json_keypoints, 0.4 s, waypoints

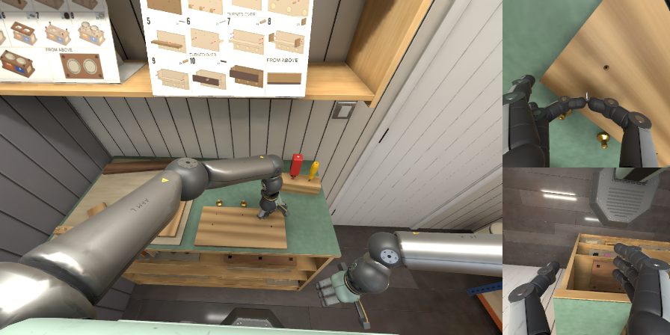R 256 -281 903, -1 0 -100, -18 98 0, 83, tips 0 -51 145, 23 50 147, 0 50 146, -23 50 147. L 545 -62 896, 1 -2 -100, -64 77 -3, 2, tips 0 12 129, 23 -82 143, 0 -8 130, -23 -86 142. Base. Head 2 47. Camera 135 0 1641, 68 3 -73, 4 -100 0
{"right": {"points": [257.1, -281.2, 1023.2, 265.4, -331.7, 903.0, 246.7, -230.0, 903.4], "thumb": [0.0, -51.3, 145.3], "index": [23.0, 49.6, 146.6], "middle": [0.0, 49.8, 146.4], "ring": [-23.0, 49.6, 146.7]}, "left": {"points": [543.0, -58.9, 1015.9, 537.7, -53.5, 895.7, 551.8, -70.3, 896.3], "thumb": [0.0, 11.8, 129.0], "index": [23.0, -81.8, 142.9], "middle": [0.0, -7.9, 130.4], "ring": [-23.0, -85.6, 142.1]}, "base": [0.0, 0.0, 0.000], "head": [0.040, 0.820]}

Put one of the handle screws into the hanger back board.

{"right": {"points": [257.1, -281.0, 1023.2, 265.5, -331.7, 903.1, 246.7, -229.9, 903.4], "thumb": [0.0, -50.9, 144.8], "index": [23.0, 49.6, 146.4], "middle": [0.0, 49.6, 146.7], "ring": [-23.0, 49.6, 146.5]}, "left": {"points": [542.9, -58.7, 1016.0, 537.1, -52.6, 895.7, 552.4, -70.9, 896.4], "thumb": [0.0, 12.8, 129.0], "index": [23.0, -82.6, 143.0], "middle": [0.0, -8.9, 130.5], "ring": [-23.0, -86.6, 142.1]}, "base": [0.0, 0.1, 0.000], "head": [0.038, 0.820]}
